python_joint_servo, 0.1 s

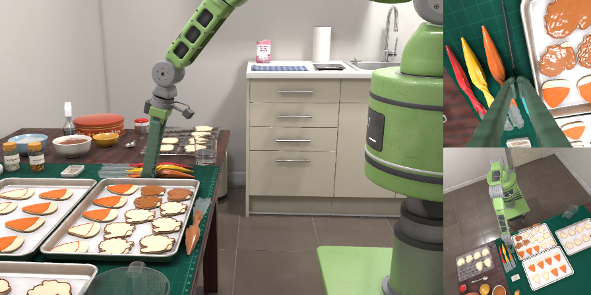R joints 15 75 65 -1 26 -8, 816 -197 33, 24 -7 -97, 11 99 -4, 0. Torso joints 102. Camera 487 1159 517, 7 -96 -28, -100 -7 -1
arm.servo_j([0.256, 1.301, 1.138, -0.010, 0.447, -0.146])
arm.gripper.move(0.000)
torso.move(0.102)

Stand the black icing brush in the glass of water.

arm.servo_j([0.258, 1.305, 1.157, -0.009, 0.420, -0.148])
